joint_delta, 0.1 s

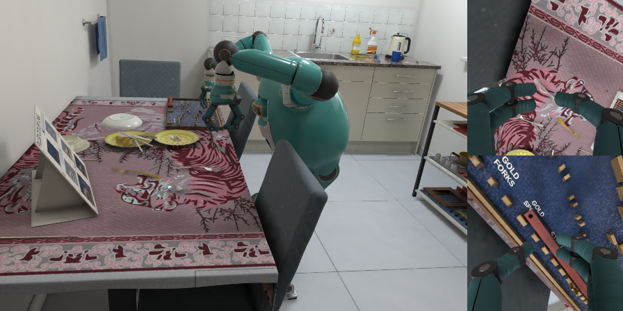R joints 97 125 -97 120 -82 63 -132, 319 -508 82, 0 -1 -100, 83 -55 1, 30, tips 0 -24 145, 12 23 146, -12 23 147. L joints 109 113 -68 99 -71 103 34, 401 498 289, 0 0 -100, 94 34 0, 21, tips 0 20 130, 12 -18 130, -12 -18 130. Torso joints 397. Base. Camera 588 1640 690, -18 -91 -38, -98 17 6

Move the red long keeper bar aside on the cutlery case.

R485490503524481481342501t500500500i500500500m500500500 L500500500500500500500501t500501500i500500500m500500500 B500500500
